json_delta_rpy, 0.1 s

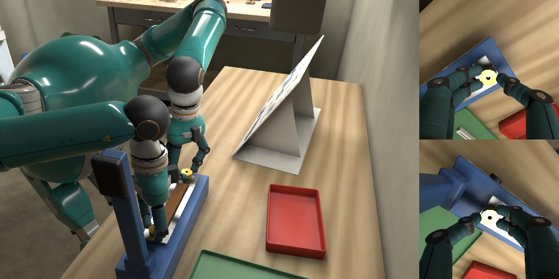R 537 -263 93, -1 0 -100, -82 57 1, 20, tips 0 -20 145, 12 18 147, -12 17 146. L 485 -90 92, 0 1 -100, 35 94 1, 19, tips 0 19 145, 12 -18 146, -12 -16 145. Base. Camera 859 -596 588, -44 71 -55, 84 54 2

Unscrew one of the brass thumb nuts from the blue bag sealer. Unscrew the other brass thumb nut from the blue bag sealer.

{"right": {"position": {"x": 0.4, "y": 0.0, "z": 0.3}, "rotation": {"roll": 0.0, "pitch": 0.0, "yaw": -11.6}, "grip": 0.20, "thumb": {"thumb_x": 0.0, "thumb_y": -1.5, "thumb_z": 0.2}, "index": {"index_x": 0.0, "index_y": 1.4, "index_z": 0.0}, "middle": {"middle_x": 0.0, "middle_y": 1.7, "middle_z": 0.1}}, "left": {"rotation": {"roll": 0.0, "pitch": -0.1, "yaw": -11.6}, "grip": 0.19, "thumb": {"thumb_x": 0.0, "thumb_y": 1.4, "thumb_z": 0.1}, "index": {"index_x": 0.0, "index_y": -1.1, "index_z": 0.1}, "middle": {"middle_x": 0.0, "middle_y": -1.2, "middle_z": 0.1}}}
